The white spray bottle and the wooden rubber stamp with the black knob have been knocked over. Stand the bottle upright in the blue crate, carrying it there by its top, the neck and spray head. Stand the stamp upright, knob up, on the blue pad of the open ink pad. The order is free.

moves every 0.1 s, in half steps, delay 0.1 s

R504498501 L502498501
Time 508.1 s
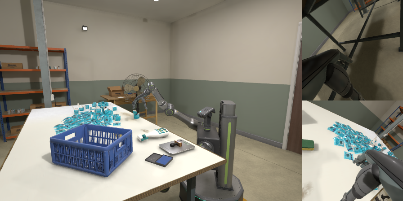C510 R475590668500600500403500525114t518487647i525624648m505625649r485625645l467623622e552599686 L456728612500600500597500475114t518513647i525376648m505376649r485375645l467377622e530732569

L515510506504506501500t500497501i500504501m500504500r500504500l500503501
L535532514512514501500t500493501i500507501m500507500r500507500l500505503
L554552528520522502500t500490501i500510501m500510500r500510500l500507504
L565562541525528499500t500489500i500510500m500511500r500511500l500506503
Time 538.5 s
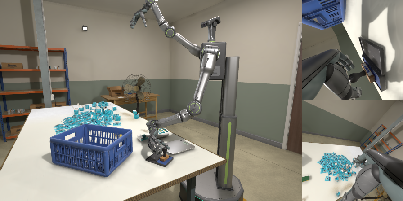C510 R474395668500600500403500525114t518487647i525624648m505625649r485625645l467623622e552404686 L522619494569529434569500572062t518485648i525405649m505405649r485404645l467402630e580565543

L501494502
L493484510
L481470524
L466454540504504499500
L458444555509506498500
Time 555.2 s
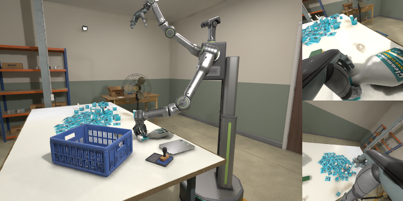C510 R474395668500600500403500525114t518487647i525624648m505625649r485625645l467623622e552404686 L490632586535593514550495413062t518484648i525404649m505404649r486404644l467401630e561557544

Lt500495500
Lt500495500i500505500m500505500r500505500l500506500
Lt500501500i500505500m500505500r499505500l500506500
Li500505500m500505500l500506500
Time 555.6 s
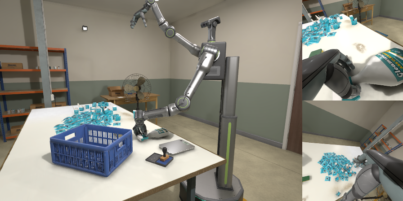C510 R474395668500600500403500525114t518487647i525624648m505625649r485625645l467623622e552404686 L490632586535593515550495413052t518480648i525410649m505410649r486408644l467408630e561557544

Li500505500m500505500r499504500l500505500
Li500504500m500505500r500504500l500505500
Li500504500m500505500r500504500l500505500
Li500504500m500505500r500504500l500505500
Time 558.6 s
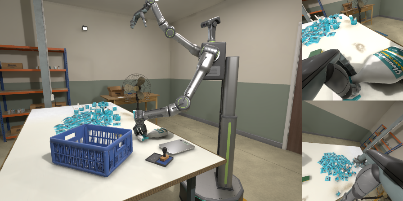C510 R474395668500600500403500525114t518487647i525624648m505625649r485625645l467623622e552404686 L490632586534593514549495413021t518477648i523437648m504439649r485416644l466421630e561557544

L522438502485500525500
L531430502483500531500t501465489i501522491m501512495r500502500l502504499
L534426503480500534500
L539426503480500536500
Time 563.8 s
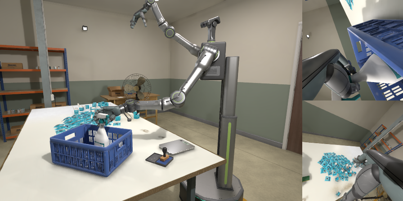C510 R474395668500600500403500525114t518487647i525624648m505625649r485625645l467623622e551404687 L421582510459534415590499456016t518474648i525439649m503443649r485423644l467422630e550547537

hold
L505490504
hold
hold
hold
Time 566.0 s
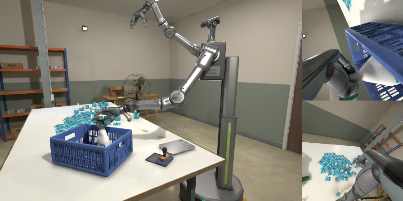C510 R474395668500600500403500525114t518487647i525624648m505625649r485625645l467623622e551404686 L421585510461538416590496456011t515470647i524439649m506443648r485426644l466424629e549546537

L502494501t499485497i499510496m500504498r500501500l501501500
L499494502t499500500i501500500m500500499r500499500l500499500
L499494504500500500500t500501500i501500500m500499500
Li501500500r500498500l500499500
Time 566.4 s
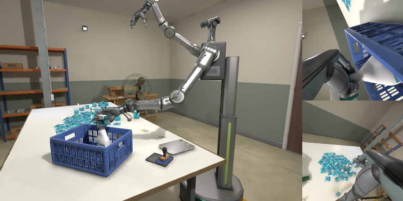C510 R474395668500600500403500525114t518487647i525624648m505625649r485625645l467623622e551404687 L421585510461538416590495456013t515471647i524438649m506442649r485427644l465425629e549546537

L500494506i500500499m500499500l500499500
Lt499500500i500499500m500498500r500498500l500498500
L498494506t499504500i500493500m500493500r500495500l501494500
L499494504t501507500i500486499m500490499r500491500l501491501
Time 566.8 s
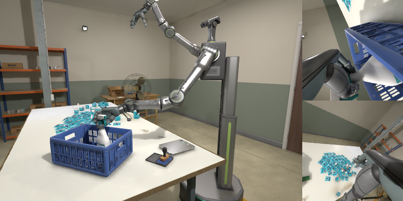C510 R474395668500600500403500525114t518487647i525624648m505625649r485625645l467623622e551404686 L420585511461538416590495456016t515473647i525437649m506441649r485425644l465423629e548546537

L499494504t502510500i500483499m500473501r500488501l501488501
L502494507t502512500i500482500m500476500r500488501l501488500
L511492522t501514500i500485501m499480501r500488500l501489500
L522490541t501515499i500487501m499488500r500488500l501489500
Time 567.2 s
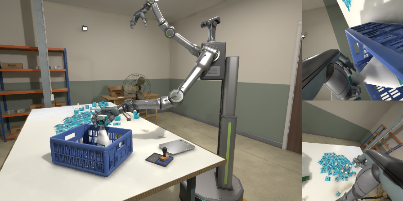C510 R474395668500600500403500525114t518487647i525624648m505625649r485625645l467623622e551404686 L419585511461538416590495456048t518484648i525420648m506418649r485412645l467410630e547545538

L536486564t500515499i500488500m499490500r500488500l501492500
L547480584t500511499r500493500l500493500
L553468594t499501500m500496500
L553454594t499493501r500501500l500499500
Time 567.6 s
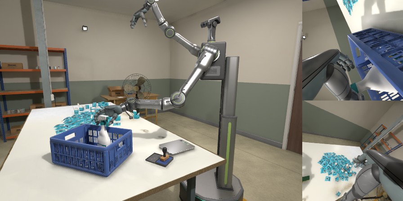C510 R474395668500600500403500525114t518487647i525624648m505625649r485625645l467623622e552404686 L424583520461539417590496456081t519503647i525404649m504404649r485398645l467398630e552550541

L546438580t499490501r500502500l500502500
L538428565t500492501r500503500l500503500
L530428548t500495500
L523436536t500496500
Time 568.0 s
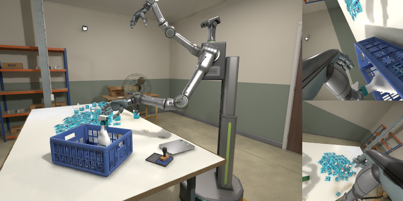C510 R474395668500600500403500525114t518487647i525624648m505625649r485625645l467623622e552404686 L432574535461539417590496456074t518495648i525403649m505403649r485400645l467398630e558555546

L515456521t500497500
Lt500497500
Lt500497500
Lt500497500
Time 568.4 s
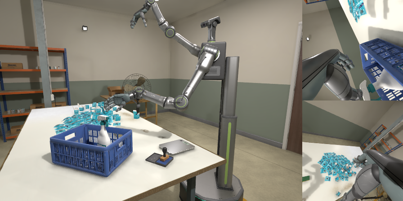C510 R474395668500600500403500525114t518487647i525624648m505625649r485625645l467623622e552404686 L435566539461539416590495456070t518491648i525403649m505403649r485401645l467399630e558556547

Lt500497500
Lt500497500
hold
hold
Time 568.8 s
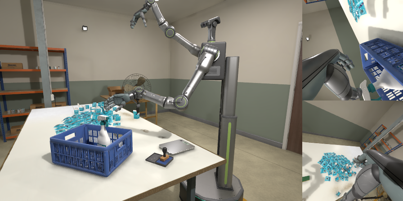C510 R474395668500600500403500525114t518487647i525624648m505625649r485625645l467623622e552404686 L434566539461539416590495456067t518487648i525403649m505403649r485401645l467399630e558556547

hold
L503498503
hold
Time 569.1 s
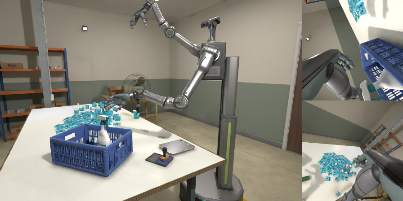C510 R474395668500600500403500525114t518487647i525624648m505625649r485625645l467623622e552404686 L434566539461539416590495456066t518486648i525403649m505403649r485401645l467399630e558556547

hold
hold
hold
hold
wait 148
done
